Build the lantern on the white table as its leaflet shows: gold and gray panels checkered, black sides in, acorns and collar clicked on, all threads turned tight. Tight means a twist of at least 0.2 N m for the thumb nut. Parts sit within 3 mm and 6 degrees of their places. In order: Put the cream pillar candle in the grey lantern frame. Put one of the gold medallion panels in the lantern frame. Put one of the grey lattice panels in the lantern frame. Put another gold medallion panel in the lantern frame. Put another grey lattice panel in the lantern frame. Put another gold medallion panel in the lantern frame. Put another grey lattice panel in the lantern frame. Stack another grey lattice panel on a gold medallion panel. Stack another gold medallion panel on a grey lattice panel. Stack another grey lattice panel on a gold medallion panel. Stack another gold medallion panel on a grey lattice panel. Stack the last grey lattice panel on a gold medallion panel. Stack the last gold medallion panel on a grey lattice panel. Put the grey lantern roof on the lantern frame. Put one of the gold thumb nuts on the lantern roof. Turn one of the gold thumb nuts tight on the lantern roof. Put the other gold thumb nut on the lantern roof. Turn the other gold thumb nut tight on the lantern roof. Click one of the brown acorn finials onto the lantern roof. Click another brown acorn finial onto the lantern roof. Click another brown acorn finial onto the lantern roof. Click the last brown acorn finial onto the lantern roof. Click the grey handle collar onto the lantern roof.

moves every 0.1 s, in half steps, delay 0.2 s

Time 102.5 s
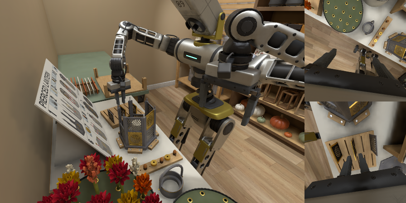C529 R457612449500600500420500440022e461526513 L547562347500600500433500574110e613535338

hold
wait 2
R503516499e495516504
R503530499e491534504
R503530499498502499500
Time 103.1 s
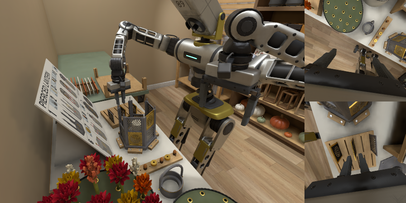C529 R457612448500600500420500440022e461526513 L547562347500600500433500574110e613535338

R500520500
R500510500
R500504500500500500478
hold
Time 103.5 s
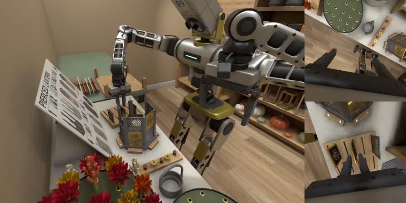C529 R457618448500600500419500441022e460531514 L547562347500600500433500574110e613535338

R500502500
hold
hold
R500474500
R500440500
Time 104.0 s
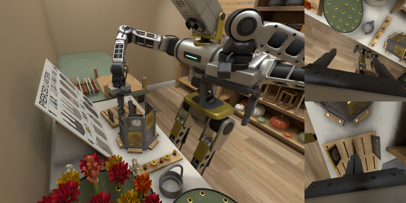C529 R457618448500600499419500441002e460532513 L547562347500600500433500574110e613535338

R501404498500498500500
R502384496502492501500
R504384477502462501500
R507396458502430501500e510458469
